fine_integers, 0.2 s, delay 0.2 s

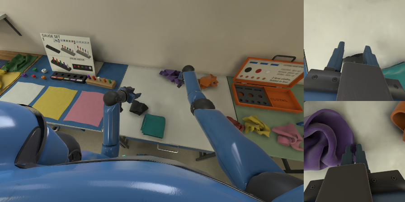R 776 -136 819, 41 -6 -91, -26 -97 -6, 11. L 505 187 953, 70 -26 -67, -45 -88 -13, 44. Base. Head 10 58. Camera 97 12 1544, 52 9 -85, 17 -98 0
77650,-13555,81893,-30409,4152,-6683,1054,50458,18702,95335,27089,-7327,12442,4409,0,0,0,1738,10131

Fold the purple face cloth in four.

77722,-13092,81461,-30464,4151,-6558,654,50534,18686,95296,27104,-7347,12445,4409,23,12,-1,1757,10131
